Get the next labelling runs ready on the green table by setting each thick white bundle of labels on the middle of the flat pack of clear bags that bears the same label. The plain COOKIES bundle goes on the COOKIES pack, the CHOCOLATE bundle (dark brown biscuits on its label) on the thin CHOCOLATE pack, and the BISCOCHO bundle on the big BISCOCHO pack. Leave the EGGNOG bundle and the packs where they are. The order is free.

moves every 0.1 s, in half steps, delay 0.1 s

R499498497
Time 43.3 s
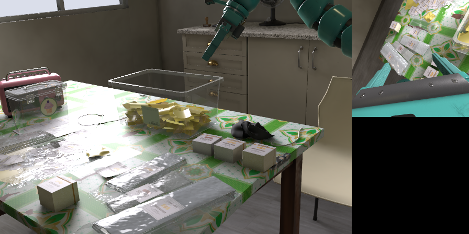C518 R518551529440577477499528596110e595528515

R501502498502498501500
R501510498505492503500
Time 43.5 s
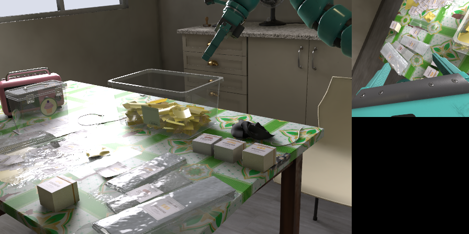C518 R518552529440577477499528596110e595528515

R502518501512488504500
R502524501515482505500
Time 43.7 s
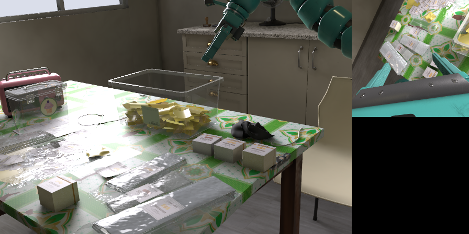C518 R518554530440577477493523597110e595529515

R504526502519478507500
R505530503521474508500
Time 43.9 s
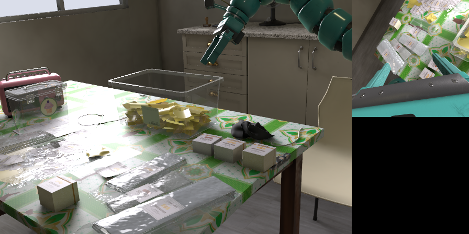C518 R519557530440577477486518597110e595531514

R505530503522470509500
R505530503523468507500
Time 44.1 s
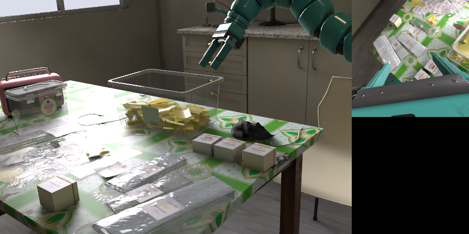C518 R519560531440577477475509596110e596533513

R506530501525470508500e496524494
R504528500524470510500e494530490
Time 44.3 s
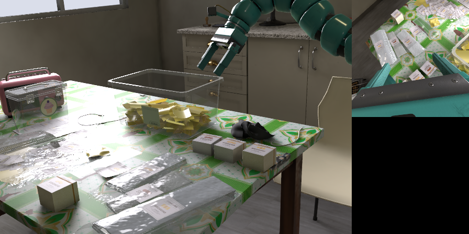C518 R520564532440577477461497592110e596536513

R503526499524470510500e493526492
R504522502525470508500e496518495
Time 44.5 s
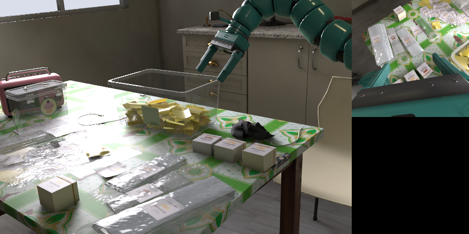C518 R520567532440577477452488587110e595538512

R504522500525470508500e488524494
R504522500522470509500e481534493
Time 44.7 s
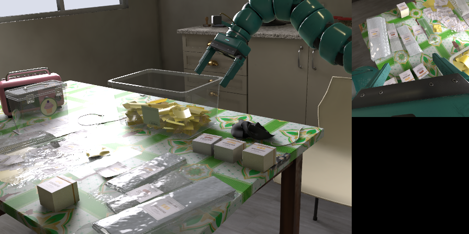C518 R521569532440577477445481581110e594541511

R502522501522470509500e481534493
R504524502525470508500
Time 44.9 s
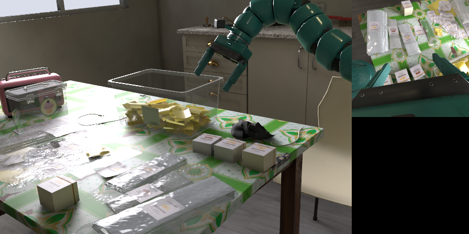C518 R521572533440576477436470570110e592544510

R503522499525468508500
R504522500525470508500
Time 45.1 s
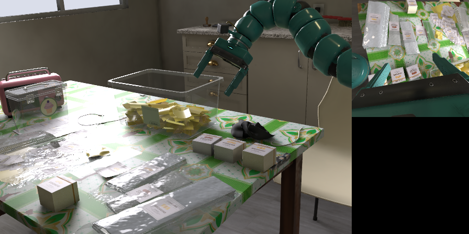C518 R521574533440577477429462559110e591546509

R504522500525470508500
R504522500523470507500
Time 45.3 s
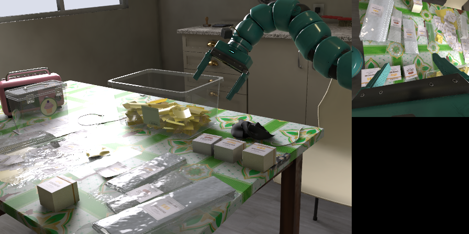C518 R522576533440577477426457551110e591548508

R504522500523470507500
R506522501525472508500
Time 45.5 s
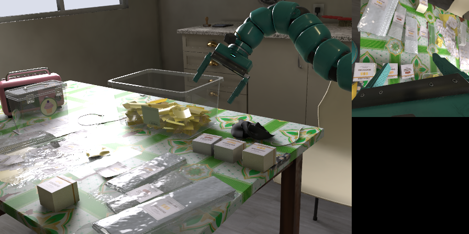C518 R522579534440577477422451538110e591549508

R504520502529472506500
R502520501529474504500
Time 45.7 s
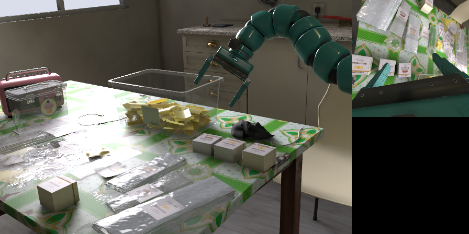C518 R523581534441578479420445525110e590551506

R504520502530474502500
R505520503530474502500
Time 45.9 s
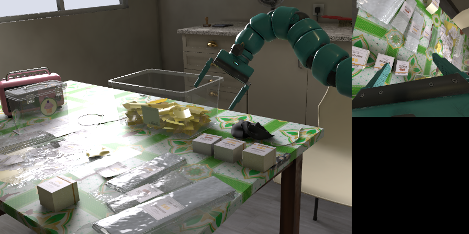C518 R523584535442579482419443511110e588552504

R504520505531476500500
R504522505532476498500
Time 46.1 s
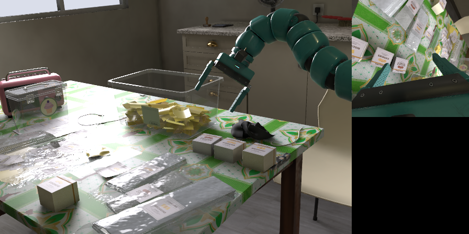C518 R523586536443581487419442494110e586553501

R503524504533476497500
R503522504533478497500
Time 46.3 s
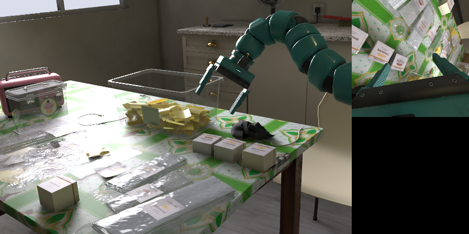C518 R524589536445583491420444479110e584554497

R504522505533478497500e467520468
R504522505532478494500e466526469
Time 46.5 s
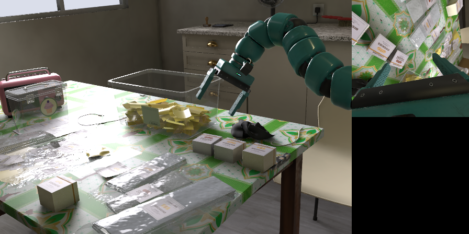C518 R524591537446584495421447470110e580556493

R504526506531478491500e470530471
R502524505532478489500
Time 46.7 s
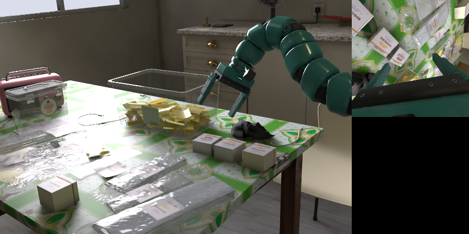C518 R525595538449586502423455455110e577559490

R502524505532478489500
R502522505532478489500
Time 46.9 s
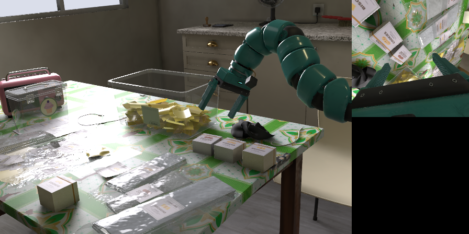C518 R525597539452587508426464444110e575561487

R503524508533478488500e480520469
R501526507531478487500e482514469
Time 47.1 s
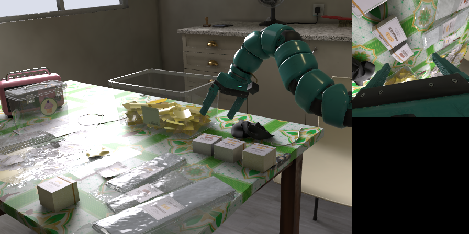C518 R525599540454588512428472436110e573563484

R498526508529480488500e486514470
R498526508526482489500
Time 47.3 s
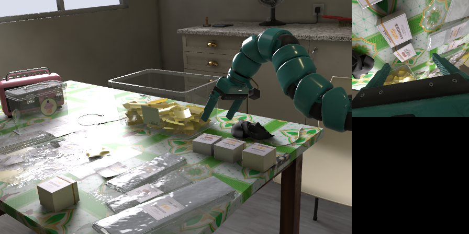C518 R525602541457588518433482428110e571565481

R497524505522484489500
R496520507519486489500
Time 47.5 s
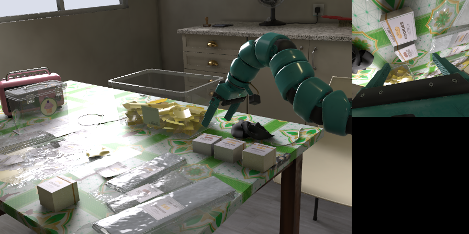C518 R525605542459589523437490423110e570567479

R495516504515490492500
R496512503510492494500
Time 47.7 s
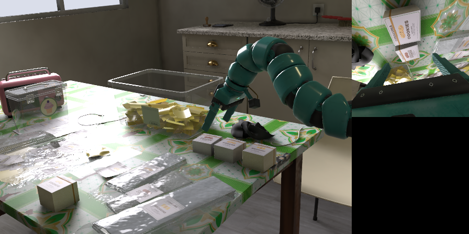C518 R525607543461589526440497420110e569569478

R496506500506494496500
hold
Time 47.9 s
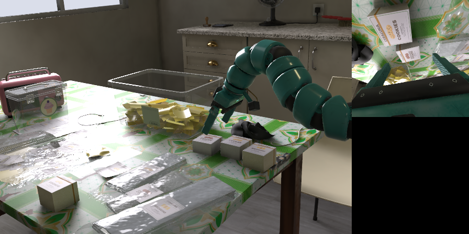C518 R524608543462589527442500419110e569569478

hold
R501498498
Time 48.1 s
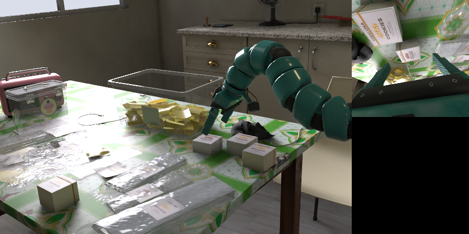C518 R524608543462588527442500418110e569569478

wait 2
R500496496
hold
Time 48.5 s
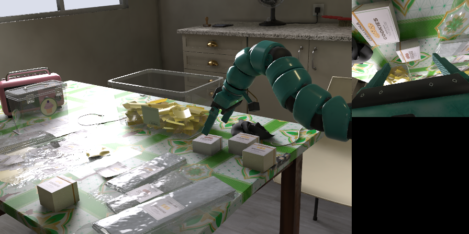C518 R524608543462588527442500419110e569570477

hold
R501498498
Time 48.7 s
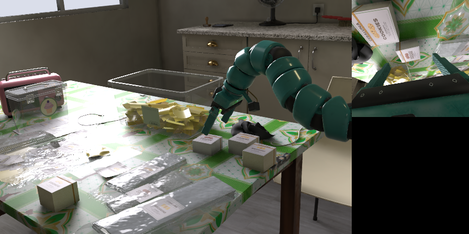C518 R524608543462588527442500419110e569570477

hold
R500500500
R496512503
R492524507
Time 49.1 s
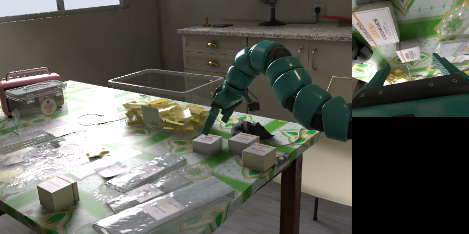C518 R524609543462588527442500419110e569570478

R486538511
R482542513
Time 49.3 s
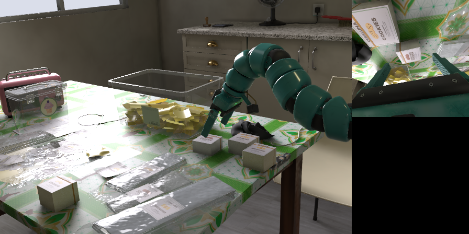C518 R522613544462589527442500419110e570572479

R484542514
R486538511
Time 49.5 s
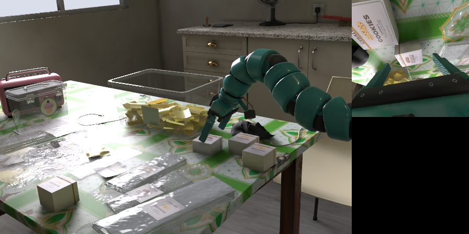C518 R520618546462589527442500419110e571574482

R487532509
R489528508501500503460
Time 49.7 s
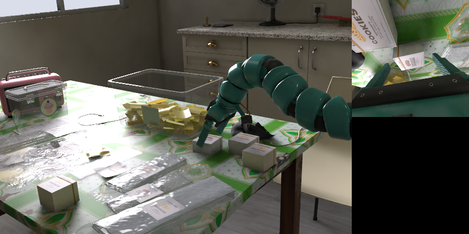C518 R519622548462589527442500419110e572575484

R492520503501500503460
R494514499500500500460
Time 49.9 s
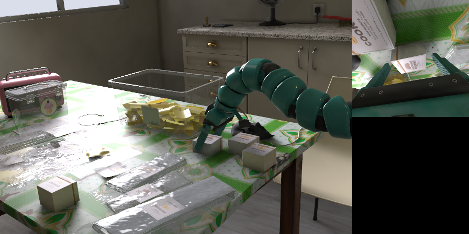C518 R518624549462588527442500419110e572576485

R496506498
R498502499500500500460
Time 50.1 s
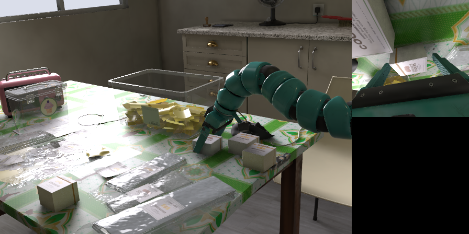C518 R517625549462589527442500419098e572576485

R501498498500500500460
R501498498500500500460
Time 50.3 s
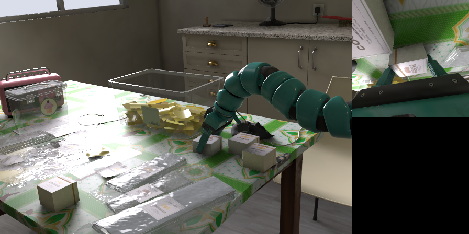C518 R517626549462589527442500419072e572576485

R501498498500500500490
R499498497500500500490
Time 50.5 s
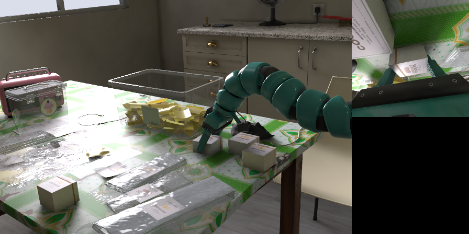C518 R517626549462589527442500419072e572576485

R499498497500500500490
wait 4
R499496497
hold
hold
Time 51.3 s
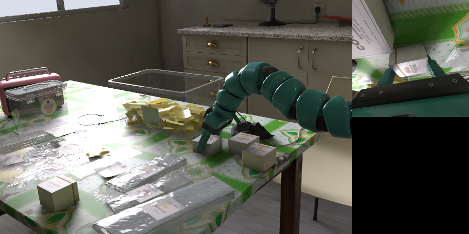C518 R517626549462589527442500419072e572576485

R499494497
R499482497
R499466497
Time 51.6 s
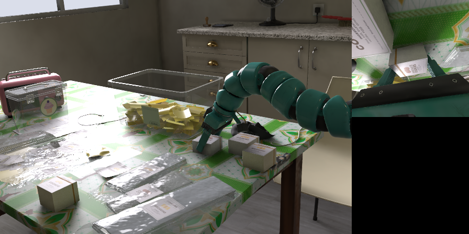C518 R517625548462589527442500419072e572576485

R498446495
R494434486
